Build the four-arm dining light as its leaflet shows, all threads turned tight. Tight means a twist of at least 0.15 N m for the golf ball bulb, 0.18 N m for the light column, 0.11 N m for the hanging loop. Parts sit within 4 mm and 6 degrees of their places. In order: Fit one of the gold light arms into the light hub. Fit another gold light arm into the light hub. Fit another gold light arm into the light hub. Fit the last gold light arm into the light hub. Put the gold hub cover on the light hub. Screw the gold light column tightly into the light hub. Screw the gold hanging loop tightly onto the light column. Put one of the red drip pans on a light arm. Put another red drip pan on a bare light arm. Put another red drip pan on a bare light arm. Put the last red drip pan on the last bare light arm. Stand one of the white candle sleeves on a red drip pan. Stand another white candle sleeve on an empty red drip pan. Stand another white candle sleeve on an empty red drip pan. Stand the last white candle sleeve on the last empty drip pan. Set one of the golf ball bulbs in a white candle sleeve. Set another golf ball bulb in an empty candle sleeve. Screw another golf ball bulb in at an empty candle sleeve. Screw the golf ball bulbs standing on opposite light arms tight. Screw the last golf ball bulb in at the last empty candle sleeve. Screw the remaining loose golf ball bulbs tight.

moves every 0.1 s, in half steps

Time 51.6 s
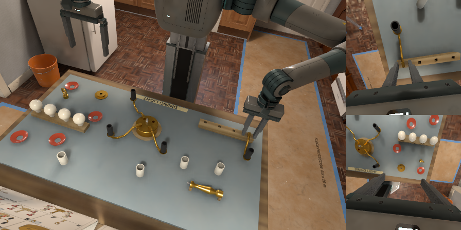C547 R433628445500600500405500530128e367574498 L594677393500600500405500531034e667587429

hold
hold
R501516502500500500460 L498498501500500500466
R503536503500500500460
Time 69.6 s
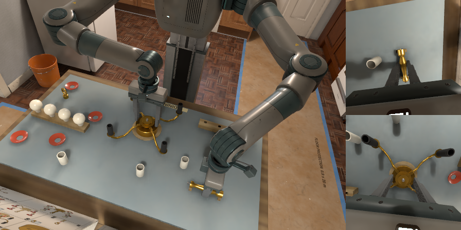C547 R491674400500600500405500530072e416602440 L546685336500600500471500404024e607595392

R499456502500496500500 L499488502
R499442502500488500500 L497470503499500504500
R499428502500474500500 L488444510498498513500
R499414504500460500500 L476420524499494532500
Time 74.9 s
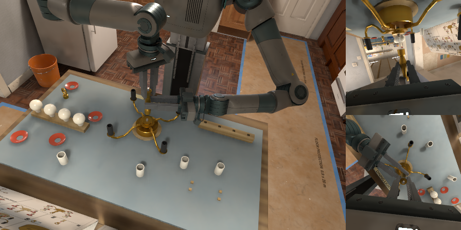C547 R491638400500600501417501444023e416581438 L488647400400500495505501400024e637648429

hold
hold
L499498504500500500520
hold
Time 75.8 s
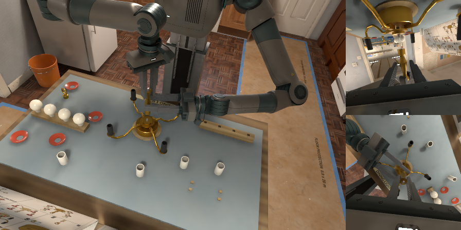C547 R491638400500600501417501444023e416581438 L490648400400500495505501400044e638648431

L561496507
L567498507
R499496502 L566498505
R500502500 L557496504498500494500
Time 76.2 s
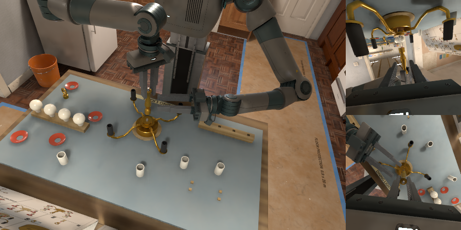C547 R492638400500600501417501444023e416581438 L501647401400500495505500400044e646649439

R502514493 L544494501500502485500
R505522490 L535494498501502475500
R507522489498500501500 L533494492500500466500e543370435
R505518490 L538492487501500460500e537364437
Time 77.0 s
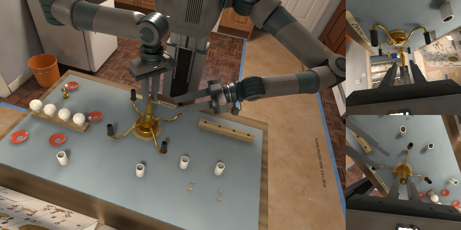C547 R493643397500600500417500444023e418584437 L516646397407536496504500400044e659613426

L560496463504500436500
L567496457504498430500
L570496456503500426500
L572496455503500426500
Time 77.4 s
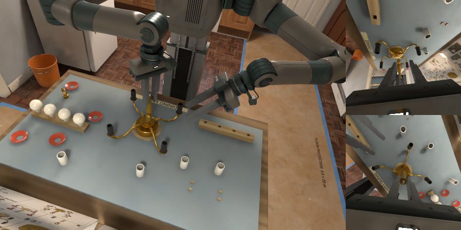C547 R493643397500600500417500444023e418584437 L527646390427568497504500400044e655601418

L575496457503500426500e432440433
L575500457503500426500
L575502457504500428500
L566506463503500434500
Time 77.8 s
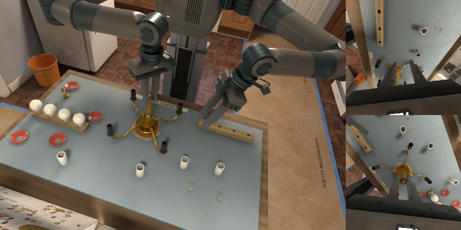C547 R493643397500600500417500444023e418583437 L542646380468595498505500400044e644592407

L556510471502500443500
L540512480502502458500
L528512488501502468500
L515508495
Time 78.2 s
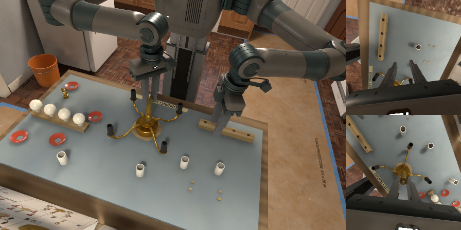C547 R493643397500600500417500444023e418583437 L550648375496600500505500400044e634588401

L506504500500500492500
hold
hold
hold
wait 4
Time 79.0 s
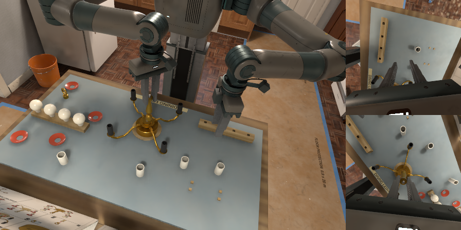C547 R493643397500600500417500444023e418583437 L551649375500600500505500400044e632588400

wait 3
R498498507
R495498510
R493498512
R491500513
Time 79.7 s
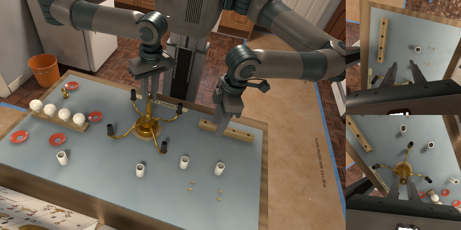C547 R492643399500600500417500444023e417584438 L551649375500600500505500400044e632588400

R491504513
R491506513
R495508512
R497508509
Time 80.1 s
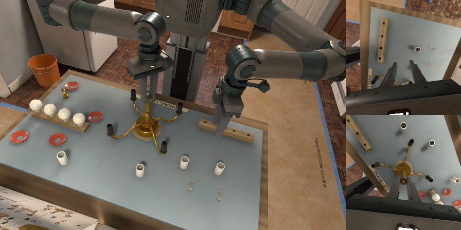C547 R491645400500600500417500444023e416584438 L551649375500600500505500400044e632588400

R497510505
R499510502
R499512502
R499512502
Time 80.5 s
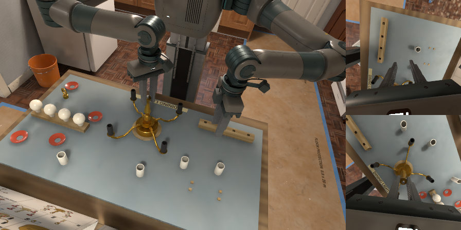C547 R491647400500600500417500444023e416586439 L551649375500600500505500400044e632588400

R499510502
hold
hold
R499500504500544500500e500500500
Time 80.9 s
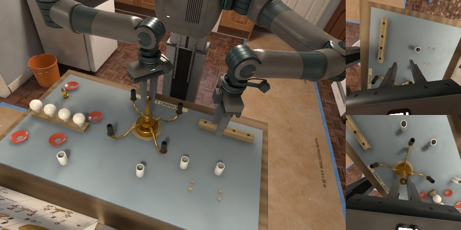C547 R491648400500600500416500445023e416587439 L551649375500600500505500400044e632588400

R499500502500590500500
R499500504500622500500
R499500504500628500500
R499500504500630500500
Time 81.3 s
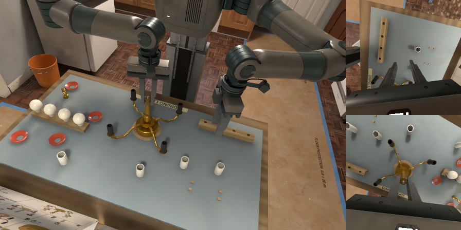C547 R491648400500600500401500513023e416587439 L551649375500600500505500400044e632587400

R499500504500630500500
R499500504500632500500e500502500
R499500504500632500500
R499500504500630500500
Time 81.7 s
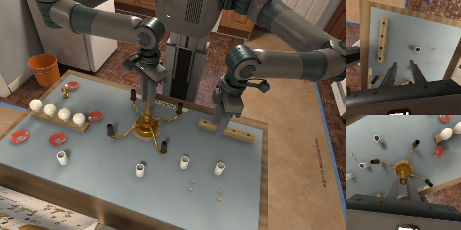C547 R491648400500600500433500575023e416587439 L551649375500600500505500400044e632587400

R499500504500630500500
R499500502500630500500
R499500502500632500500
R499500502500632500500
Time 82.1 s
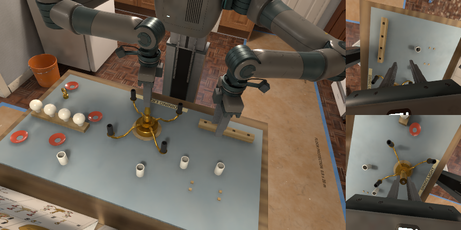C547 R491648400500600500517500599023e416587439 L551649375500600500505500400044e632587401

R499500502500630500500
R499500502500630500500
R499500502500630500500e500502500
R499500502500632500500
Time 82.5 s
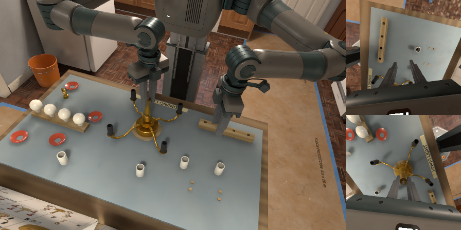C547 R491648400500600500583500556023e416588439 L551649375500600500505500400044e632587401

R499500502500632500500
R499500502500632500500
R499500502500630500500
R499500502500630500500
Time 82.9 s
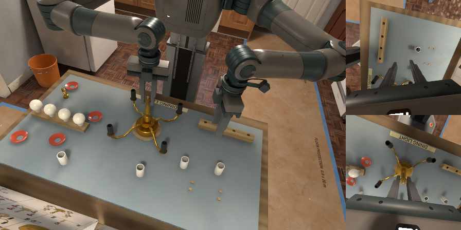C547 R491648400500600500598500479023e416589439 L551649375500600500505500400044e632587400

R499500502500630500500
R499500502500630500500
R499500502500632500500
R499500502500632500500
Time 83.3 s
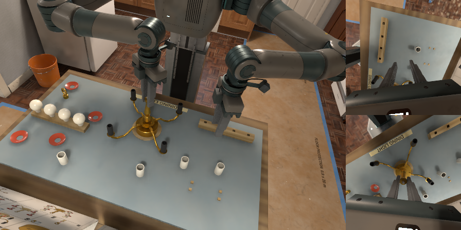C547 R491648400500600500553500415023e416590439 L551649375500600500505500400044e632587400

R499500502500624500500
R499500502500586500500
hold
hold
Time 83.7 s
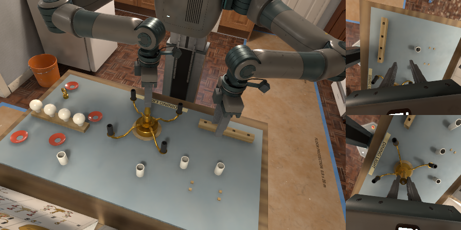C547 R491648400500600500508500400023e416591439 L551649375500600500505500400044e632587400

hold
R497500503
R497500503500500500511
hold
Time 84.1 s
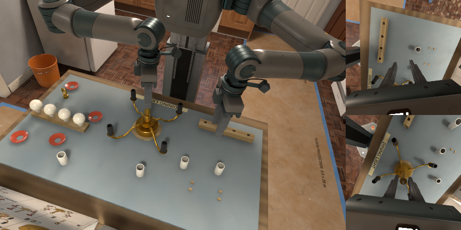C547 R491649400500600500508500400035e416591439 L551649375500600500505500400044e632587400

hold
hold
R501498502500494500500
R501498502500454500500
R499498502500410500500
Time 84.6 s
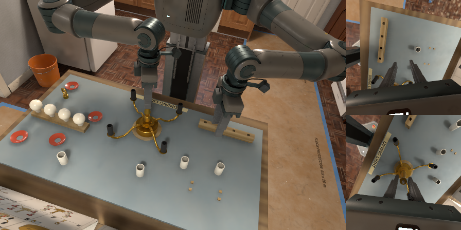C547 R491649400500600500510500401034e416591439 L551649375500600500505500400044e632587400

R499498502499378498500
R499498502499368498500
R499498502498366501500
R499498502498364501500
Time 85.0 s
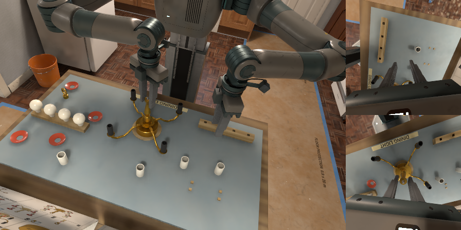C547 R491649400500600500580500440034e416590439 L551649375500600500505500400044e632587400

R499498504500364500500
R499498504500364500500
R499498502500366500500
R499498502499366498500
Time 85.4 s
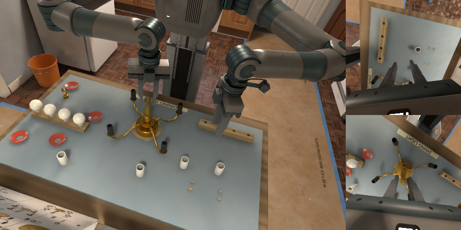C547 R491649400500600500600500509034e416589439 L551649375500600500505500400044e632587400

R499498502499364498500
R499498502500364500500e496488501
R499498502500364500500
R499498502500364500500
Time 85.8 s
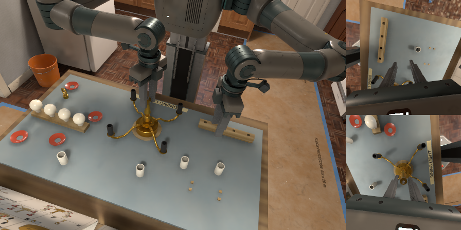C547 R491649400500600500552500585034e416587439 L551649375500600500505500400044e632588400

R499498502500364500500
R499498502500366500500
R497498503500366500500
R499498504500366500500
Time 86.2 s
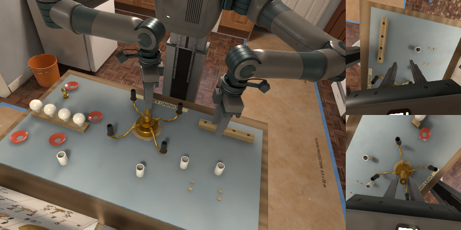C547 R491649400500600500472500596034e416587439 L551649375500600500505500400044e632588400

R499498502500364500500
R499498502500364500500
R499498502500364500500
R499498502500364500500
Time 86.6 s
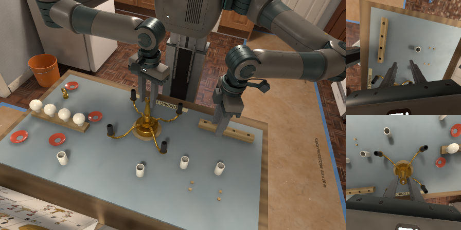C547 R491649400500600500410500544034e416586439 L551649375500600500505500400044e632588400

R499498502500364500500
R499498502500366500500
R499498504500366500500
R499498504500372500500
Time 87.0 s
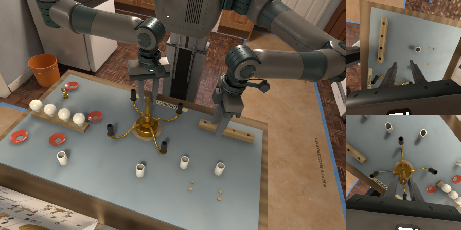C547 R491649400500600500407500463034e416586439 L551649375500600500505500400044e632588400

R499498502500410500500
R499498502500454500500
hold
hold
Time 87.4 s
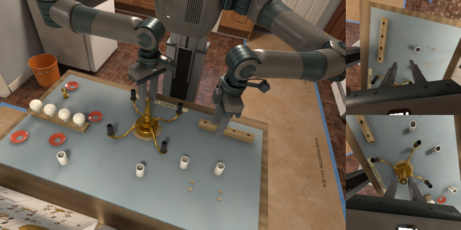C547 R491649400500600500429500430034e416586439 L551649375500600500505500400044e632588400

hold
R499498502500548500466
R499498502500594500500
R499500502500626500500
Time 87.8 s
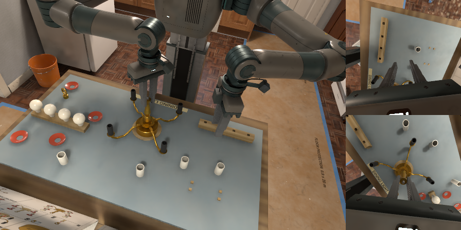C547 R491649400500600500414500449023e416586439 L551649375500600500505500400044e632588400

R499500502500632500500
R499500502500634500500
R499500502500636500500
R499500502500636500500
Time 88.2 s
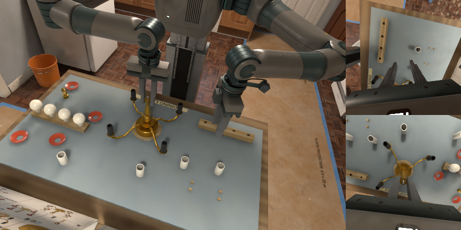C547 R491649400500600500404500528023e416587439 L551649375500600500505500400044e632588400

R499500502500636500500e500500500
R499500502500636500500
R499500502500636500500
R499500502500636500500
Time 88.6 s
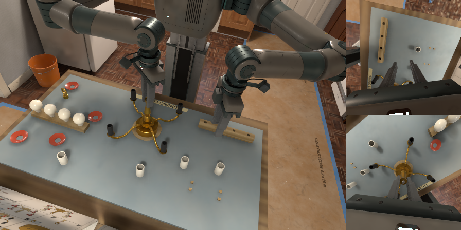C547 R491649400500600500447500585023e415587439 L551649375500600500505500400044e632588400

R499500502500636500500
R499500502500636500500
R499500502500636500500
R499500502500636500500
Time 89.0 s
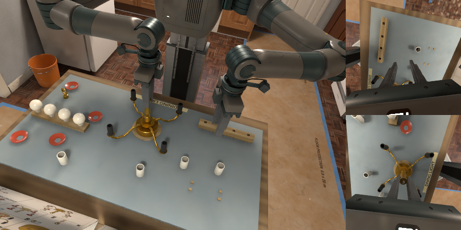C547 R491649400500600500537500593023e415588439 L551649375500600500505500400044e632588400

R499500502500636500500
R499500502500636500500
R499500502500634500500
R499500502500634500500
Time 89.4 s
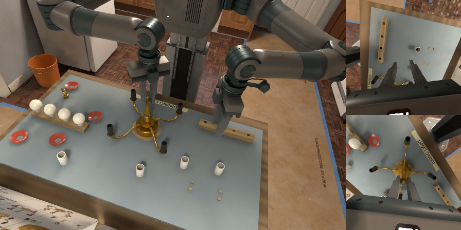C547 R491649400500600500594500535023e416589439 L551649375500600500505500400044e632588400

R499500502500636500500
R499500502500636500500e500502500
R499500502500636500500
R499500502500636500500
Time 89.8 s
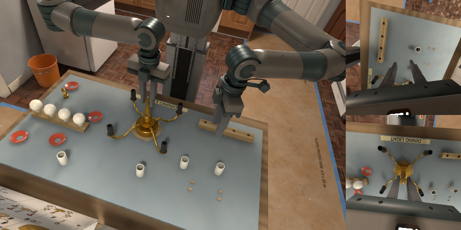C547 R491649400500600500593500464023e416589439 L551649375500600500505500400044e632588400

R499500502500636500500
R499500502500636500500
R499500502500628500500
R499500502500590500500
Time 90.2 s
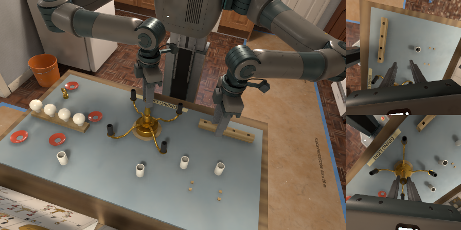C547 R491649400500600500536500407023e416590439 L551649375500600500505500400044e632588400

hold
hold
hold
hold
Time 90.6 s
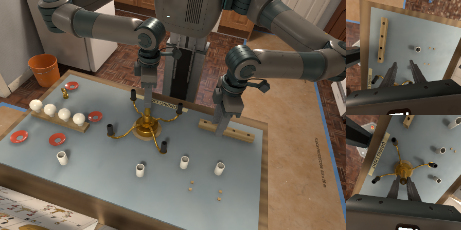C547 R491649400500600500507500400023e416591439 L551649375500600500505500400044e632588400

R499500502500500500511
hold
hold
hold
R499496504499492498500
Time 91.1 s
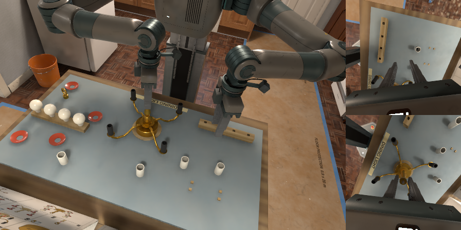C547 R491649400500600500507500400034e416591439 L551649375500600500505500400044e632588400

R499496504499454498500
R499498502500410500500
R499498502500380500500
R499498502500368500500
